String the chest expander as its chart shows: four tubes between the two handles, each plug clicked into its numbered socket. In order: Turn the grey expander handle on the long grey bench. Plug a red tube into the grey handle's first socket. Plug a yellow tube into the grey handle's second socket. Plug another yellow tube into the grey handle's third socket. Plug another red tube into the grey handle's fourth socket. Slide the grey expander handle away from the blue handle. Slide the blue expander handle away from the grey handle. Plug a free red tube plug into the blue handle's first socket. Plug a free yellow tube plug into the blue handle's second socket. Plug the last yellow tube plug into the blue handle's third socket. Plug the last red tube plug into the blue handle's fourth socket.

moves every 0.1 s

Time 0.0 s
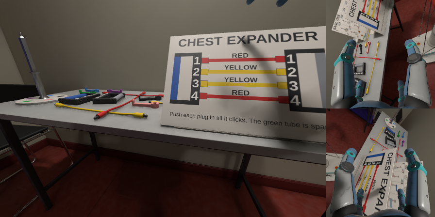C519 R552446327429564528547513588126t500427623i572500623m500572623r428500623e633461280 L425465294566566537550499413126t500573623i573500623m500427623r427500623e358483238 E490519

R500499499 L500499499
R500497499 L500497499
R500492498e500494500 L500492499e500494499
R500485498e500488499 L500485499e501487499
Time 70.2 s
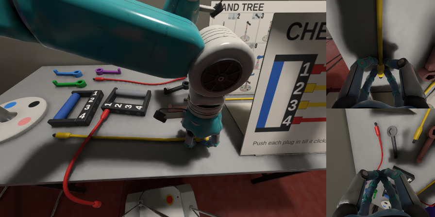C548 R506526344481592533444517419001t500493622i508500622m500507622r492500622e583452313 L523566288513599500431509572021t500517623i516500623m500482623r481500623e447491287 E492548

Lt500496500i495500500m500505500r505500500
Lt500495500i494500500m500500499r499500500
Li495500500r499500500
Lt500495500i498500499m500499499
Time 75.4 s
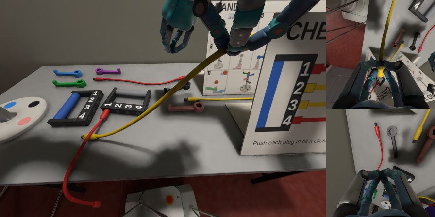C548 R506526344481592533444517419001t500493622i508500622m500507622r492500622e583452313 L519503288522597511410516540014t500511623i510500623m500483623r483500623e438461295 E492548

L497449497501488496500
L497450497501488496500
L496450498501488496500
L496450498501488496500
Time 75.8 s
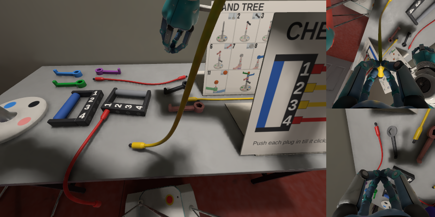C548 R506526344481592533444517419001t500493622i508500622m500507622r492500622e583452313 L518485288525595516406521526014t500511623i510500623m500484623r483500623e437449295 E492548

L493451498500485496500
L487454497500482496500
L476460497500483498500
L466468497499487500500e475479494
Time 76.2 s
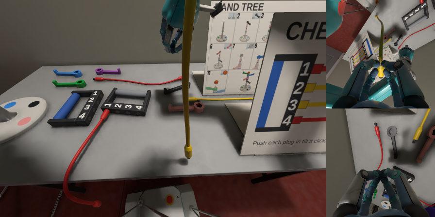C548 R506526344481592533444517419001t500493622i508500622m500507622r492500622e583452313 L510464287525594524403525500013t500511623i510500623m500484623r483500623e433438293 E492548

L458477497498490501500e462476490
L454485497497490501500e457482489
L453491496497489501500e459493490
L455493496497489502500e460492487
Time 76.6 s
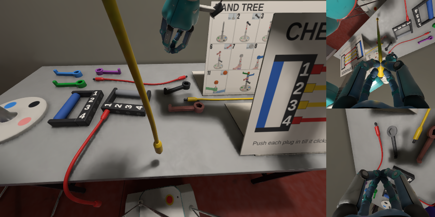C548 R506526344481592533444517419001t500493622i508500622m500507622r492500622e583452313 L490459286520595524404524484013t500511623i510500623m500484623r483500623e416431289 E492548

L465495497498492502500t500481487i471500480m500528482r529500481e465487484
L476496497499494501500t500478485i469500476m500530479r532500478e475490487
L488497498t500482488i473500481m500526483r527500482
L496498499499499501500
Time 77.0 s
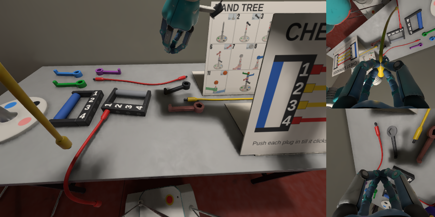C548 R506526344481592533444517419001t500493622i508500622m500507622r492500622e583452313 L481458286517596524405522477013t500511623i510500623m500484623r483500623e405428284 E492548

L500499500
hold
hold
B500500502
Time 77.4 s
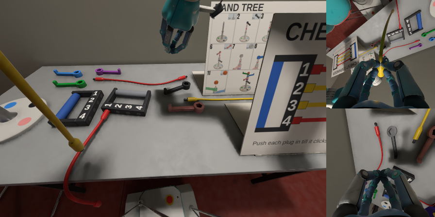C548 R506526344481592533444517419001t500493622i508500622m500507622r492500622e583452313 L481458286516596523405521476013t500511623i510500623m500484623r483500623e405428284 E492548

B500500512
B500500528
R499498499 B500501544
L499499498 B500502556
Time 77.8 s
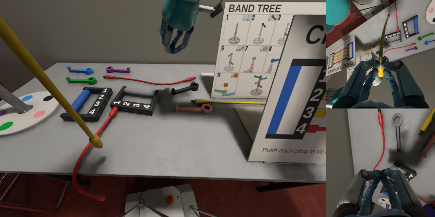C548 R506526344481592533444517419001t500493622i508500622m500507622r492500622e585452311 L481458286516596523405521476013t500511623i510500623m500484623r483500623e406428286 E492548

R499499500 L499499499 B500504564
L499499500 B500506569
R499499499 B500508567
B500511562
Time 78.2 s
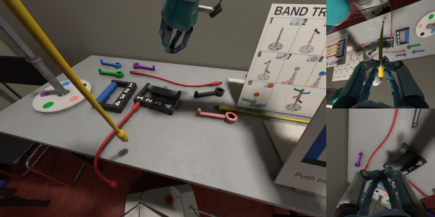C548 R505526344481592533444517419001t500493622i508500622m500507622r492500622e583452313 L481458286516596523405521476013t500511623i510500623m500484623r483500623e405428284 E492548

B501513553
B501515542
B502517528
R502498499
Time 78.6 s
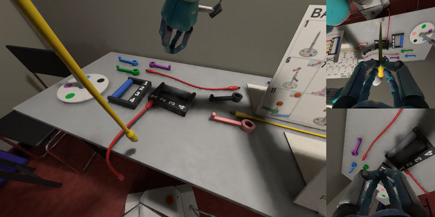C548 R505526344481592533444517419001t500493622i508500622m500507622r492500622e583452312 L481458286516596523405521476013t500511623i510500623m500484623r483500623e405428284 E492548

hold
hold
hold
hold
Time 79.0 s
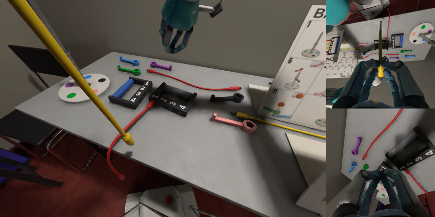C548 R506526344481592533444517419001t500493622i508500622m500507622r492500622e583452313 L481458286516596523405521476013t500511623i510500623m500484623r483500623e405428284 E492548

B500500500
hold
hold
hold
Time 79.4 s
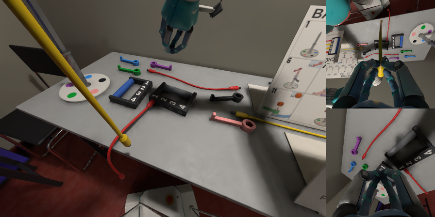C548 R506526344481592533444517419001t500493622i508500622m500507622r492500622e583452313 L481458286516596523405521476013t500511623i510500623m500484623r483500623e405428284 E492548

hold
hold
hold
hold
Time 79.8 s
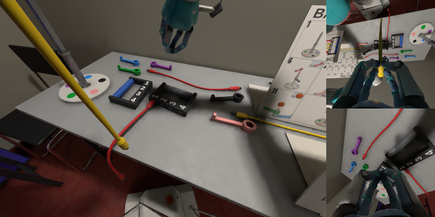C548 R506526344481592533444517419001t500493622i508500622m500507622r492500622e583452313 L481458286516596523405521476013t500511623i510500623m500484623r483500623e405428284 E492548

hold
hold
hold
hold
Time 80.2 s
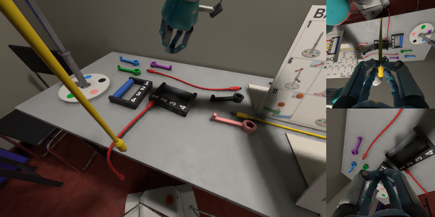C548 R506526344481592533444517419001t500493622i508500622m500507622r492500622e583452313 L481458286516596523405521476013t500511623i510500623m500484623r483500623e405428284 E492548

hold
hold
hold
hold
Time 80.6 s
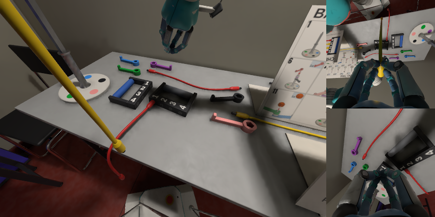C548 R506526344481592533444517419001t500493622i508500622m500507622r492500622e583452313 L481458286516596523405521476013t500511623i510500623m500484623r483500623e405428284 E492548

hold
hold
L500499498
L500499497
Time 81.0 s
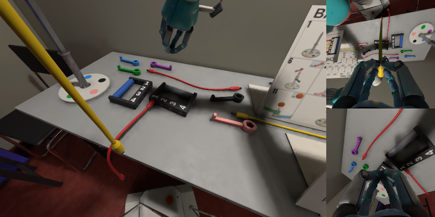C548 R506526344481592533444517419001t500493622i508500622m500507622r492500622e583452313 L481458286516596523405521476013t500511623i510500623m500484623r483500623e405428284 E492548

L501498497
L501498496
L501498496
L500499496500501500500
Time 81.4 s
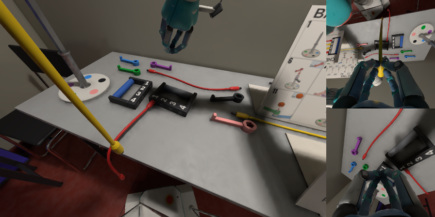C548 R506526344481592533444517419001t500493622i508500622m500507622r492500622e583452313 L481458284516596523405521476013t500511623i510500623m500484623r483500623e405427284 E492548

L500500496
L500505497499500500500
L501511497
L501520498
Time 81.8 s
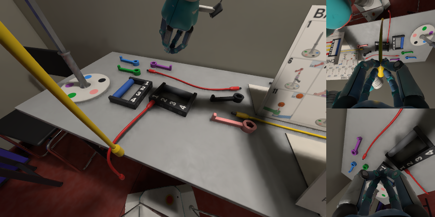C548 R506526344481592533444517419001t500493622i508500622m500507622r492500622e583452313 L481462283516596522405521477013t500511623i510500623m500484623r483500623e405429284 E492548

L500527500
L499537500
L500544500
L500552500
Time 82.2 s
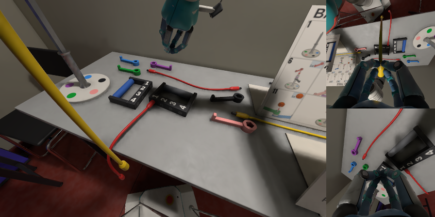C548 R506526344481592533444517419001t500493622i508500622m500507622r492500622e583452313 L481479284516596522405521477013t500511623i510500623m500484623r483500623e404437287 E492548

R501500500 L500557499t500481487i471500479m500528482r529500481
R504510503497499501500 L500561499498500501500
R508522506492499502500 L500560500497500502500t500479485i469500476m500530479r532500478
R513534511486498503500 L501561501497500503500t500477482i466500472m500533475r534500474
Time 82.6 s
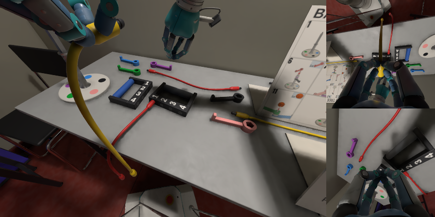C548 R508533346479594525445509417001t500493622i508500622m500507622r492500622e584456313 L481506284514597519405519476013t500510623i510500623m500484623r483500623e404454290 E492548

R515540513481496504500 L501560501496500502500t500476481i465500470m500534473r535500472
R515539513477496505500 L500560500496500502500t500476482
R513533512476496505500 L500560501496500503500
R508528507482497504500 L502558505496500503500i465500471
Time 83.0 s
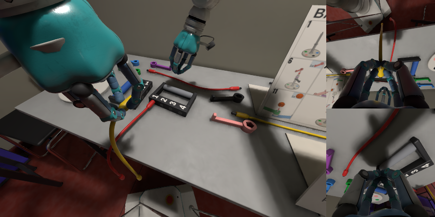C548 R514550351472596492450478417001t500493622i508500622m500507622r492500622e583472312 L481532284510599512404513475013t500510623i510500622m500484623r483500623e405472290 E492548

R504526504490498503500 L504553511496500503500
R503525503495499502500 L509543522497500502500
R503525502496499501500 L515533533497500501500
R502522500 L516525537498500501500
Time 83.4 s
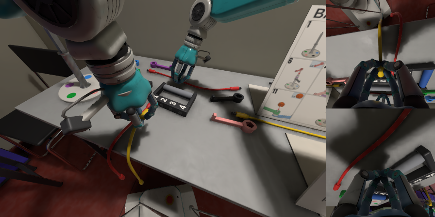C548 R515561352470594483452469418001t500493622i508500622m500507622r492500622e576483310 L486551295507599507404509475013t500510623i510500622m500484623r483500623e410482289 E492548

R500518499 L514521534
R500509499 L511519526
R500502499500500500500 L509518518
L505517511t500478484i468500474m500532477r533500476
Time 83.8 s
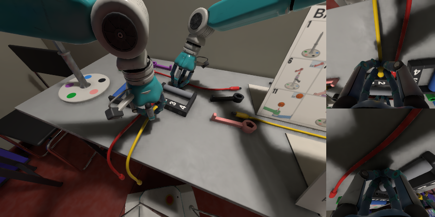C548 R515565352470594482452469418001t500493622i508500622m500507622r492500622e574486309 L490560305507600507404509475013t500510623i510500622m500484623r483500623e418487289 E492548

R500498499 L502515505t500482489i473500482m500526484r527500483
L500511500
L500507499m500526483
Lt500482488i472500481
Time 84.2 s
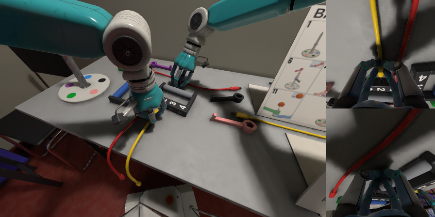C548 R515565352470594482452469418001t500493622i508500622m500507622r492500622e574486309 L491565306507600507404509475013t500510623i510500623m500484623r483500623e419490288 E492548

hold
hold
Rr504500497
hold
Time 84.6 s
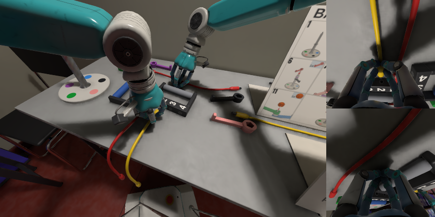C548 R515565352470594482452469418001t500493622i508500622m500507622r492500622e574486309 L491565306507599507404509475013t500510623i510500623m500484623r483500623e419490288 E492548

hold
hold
hold
hold
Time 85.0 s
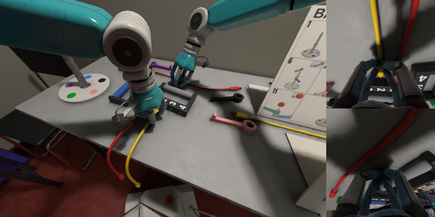C548 R515565352470594482452469418001t500493622i508500622m500507622r492500622e574486309 L491565306507599507404509475013t500510623i510500623m500484623r483500623e419490288 E492548

hold
hold
hold
Rr505500497
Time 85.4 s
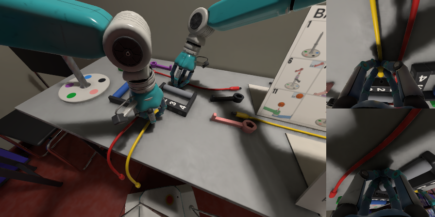C548 R515565352470594482452469418001t500493622i508500622m500507622r492500622e574486309 L491565306507599507404509475013t500510623i510500623m500484623r483500623e419490288 E492548

hold
L500499500
R499498499 L500499501500501500500
R498498499 L500499502
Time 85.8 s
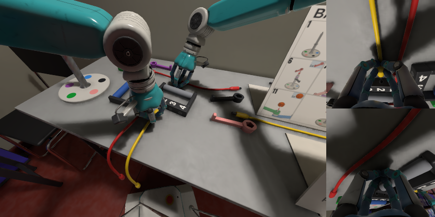C548 R515565352470594482452469418001t500493622i508500622m500507622r492500622e574486309 L491565306507600507403509475013t500510623i510500623m500484623r483500623e419490288 E492548

R498499499 L501498504
R498499499 L502498504
L503498504
R499498499 L503499504
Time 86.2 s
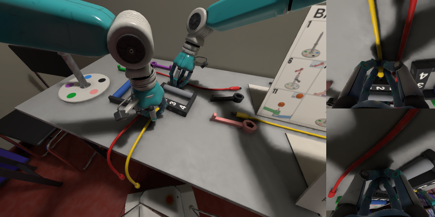C548 R514565352470594482452469418001t500493622i508500622m500507622r492500622e573487309 L491565308507600507403509475013t500510623i510500623m500484623r483500623e420490289 E492548

R498498499 L503499504
L503499503
R499498499 L503498503
L502498504
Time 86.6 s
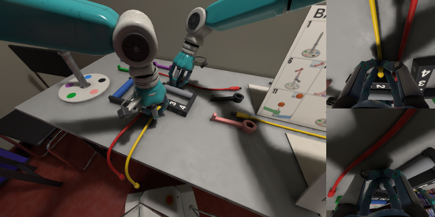C548 R513565351470594482452469418001t500493622i508500622m500507622r492500622e573486309 L493565310507600507403509476013t500510623i510500623m500484623r483500623e422490289 E492548

R499499498 L502498503
R499499496e501496501 L502499503
R499499495 L502499503
R499498495 L503499503t500481487i471500479m500528482r529500481
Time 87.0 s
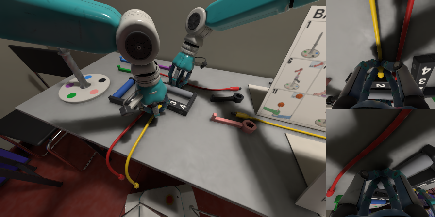C548 R513565351470594483452469418000t500493622i508500622m500506621r492500622e573485310 L493565311507600507403509476013t500510623i510500623m500484623r483500623e423490289 E492548

R498500494 L503499503t500478484i468500475m500531478r532500477
R497500494 L503499504t500476482i465500471m500534475r535500474
R497500493i495500497 L502500504t500475481i464500469m500535473r536500472
R497500492 L502499505
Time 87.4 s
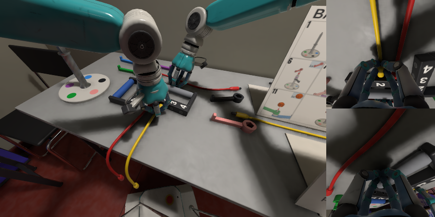C548 R512564349470594483451470418000t500492622i509500622m500503619r491500622e574485310 L494565312507600506403509476013t500510623i510500623m500484623r483500623e424490289 E492548

R497501492 L503499506i465500470
R497502492t500503499r505500497 L504499507
R496502491i494500497m500504502 L503499507501500500500
R495503489 L504499508
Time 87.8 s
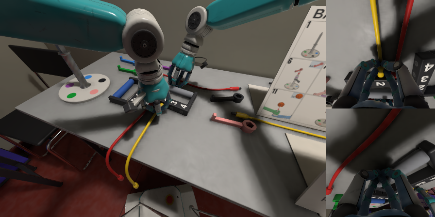C548 R512564349470594484451470418000t500492623i509500622m500500618r490500622e575484310 L495565313507600506403508476013t500510623i510500623m500484623r483500623e425490289 E492548

R495503488 L504499508
R494503488 L504499507
R493503488
R493503488
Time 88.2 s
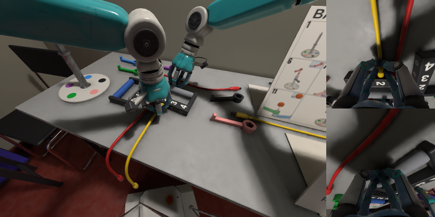C548 R512564349470594485451471418000t500491623i509500622m500500618r490500622e576484310 L495565313506600506403508476013t500510623i510500623m500484623r483500623e426490290 E492548

Rt500503499
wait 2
Rt500503498
hold
Ri495500497
hold
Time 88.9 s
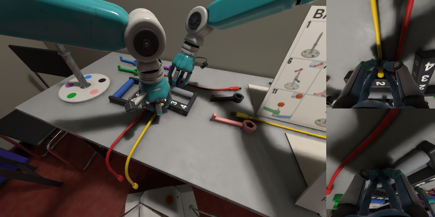C548 R512564349470594485451471418000t500491623i509500622m500500618r490500622e576484310 L495565313506600506403508476013t500510623i510500623m500484623r483500623e426490290 E492548

hold
Ri495500498
Rm500505503
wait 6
R497502494 L502499505501500500500r536500473
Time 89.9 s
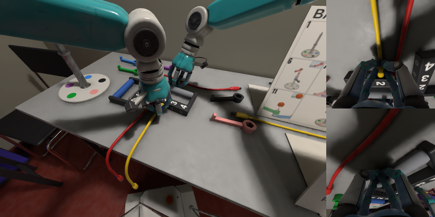C548 R512564349470594485451471418000t500491623i509500622m500500618r490500622e576484310 L495565313506600506403508476013t500510623i510500623m500484623r483500623e426490290 E492548

R500501500 L501499502500500500500t500482487i473500480m500528482r529500481
R503500506t500502499 L500499500t500495495i490500493m500514493r515500493
R506499510 L498499497t500505500i505500500m500501500r502500500
R505498508t500502499 L498499496t500515500i515500500m500491500r492500500
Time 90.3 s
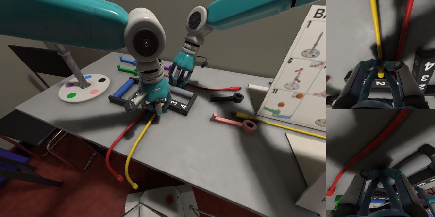C548 R514564351470594482452469418000t500492622i509500623m500503619r491500622e574485310 L495565313507600506403508476015t500512623i512500623m500484623r483500623e426490289 E492548

Lt500516500i517500500m500489500r491500500
R501498500t500503499 Lt500512500i514500500m500489500r490500499
Lt500503500i505500500m500496500r495500500
Lr499500500
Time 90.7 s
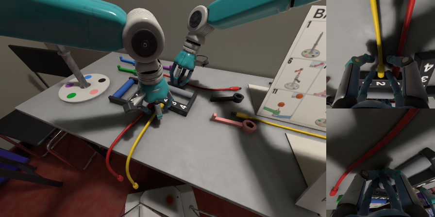C548 R514564352470594482452469418000t500492622i509500622m500504620r491500622e574485310 L494565313506600506403508476039t500527623i526500623m500474623r474500623e425490289 E492548

Lr501500500
Lt500499500i499500500m500501500
R500497499 L500496499
R500488499 L500486498e498490504
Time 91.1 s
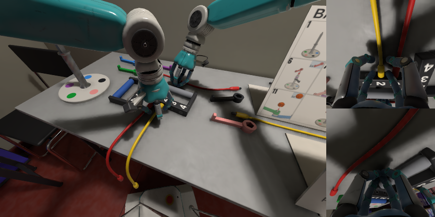C548 R514564352470594482452469418000t500493622i509500622m500505620r491500622e574485310 L494564312506600506403507476037t500525623i525500623m500475623r475500623e425490289 E492548

R500476499 L499476498500499500500
R502466497r505500498 L497472499500495500500t500496499i494500498m500506498r506500498
R504461493502499500500e521472505 L495474501500489499500t500499500i499500500m500501500r502500500
R508461487508496497500 L495482503501480498500t500495499i493500498m500507498r508500498
